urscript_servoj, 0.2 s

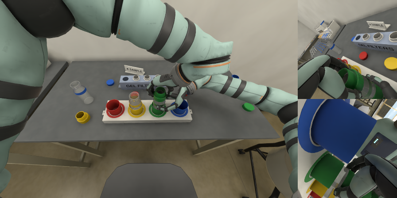R joints 68 61 -62 103 -47 78 -11, 411 -49 92, 10 95 -29, -99 11 0, 41, tips 13 13 104, 18 67 105, 2 67 105. L joints 138 16 -102 89 -105 122 -63, 412 -44 140, -1 1 -100, -31 -95 0, 42, tips 13 -10 105, 17 -65 105, 3 -64 105. Torso joints 192. Base. Head 0 43. Camera 173 -2 441, 59 0 -81, 0 -100 0
servoj([1.1783, 1.0585, -1.0789, 1.8015, -0.8188, 1.3575, -0.1929]) # right
rq_move(124) # right
set_thumb([0.013, 0.013, 0.104]) # right
set_index([0.018, 0.067, 0.105]) # right
set_middle([0.002, 0.067, 0.105]) # right
servoj([2.4101, 0.2752, -1.7796, 1.5461, -1.8405, 2.1317, -1.0940]) # left
rq_move(123) # left
set_thumb([0.013, -0.010, 0.105]) # left
set_index([0.017, -0.065, 0.105]) # left
set_middle([0.003, -0.064, 0.105]) # left
set_torso([0.192])
set_base([0.000, 0.000, 0.0000])
set_head([0.0000, 0.7511])

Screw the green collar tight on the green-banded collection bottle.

servoj([1.1794, 1.0570, -1.0795, 1.7999, -0.8191, 1.3588, -0.1927]) # right
rq_move(171) # right
set_thumb([0.015, 0.045, 0.095]) # right
set_index([0.017, 0.045, 0.100]) # right
set_middle([0.002, 0.055, 0.102]) # right
servoj([2.4188, 0.3738, -1.7371, 1.7694, -1.9771, 1.9217, -1.2439]) # left
rq_move(170) # left
set_thumb([0.013, -0.038, 0.098]) # left
set_index([0.017, -0.048, 0.102]) # left
set_middle([0.004, -0.053, 0.102]) # left
set_base([0.000, 0.000, 0.0003])
